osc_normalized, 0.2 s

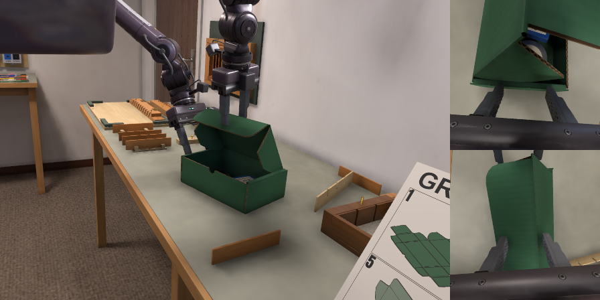R 485 -21 201, 14 9 -99, 99 0 14, 53. L 497 116 83, 0 -51 -86, -100 1 -1, 64. Base. Camera -148 -599 394, 69 65 -31, 70 -71 7

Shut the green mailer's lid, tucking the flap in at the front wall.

[-0.024, -0.001, -0.138, 0.000, -0.016, 0.014, 0.04, 0.000, 0.000, 0.000, 0.000, 0.000, 0.000, -0.16, 0.000, 0.000, 0.000]
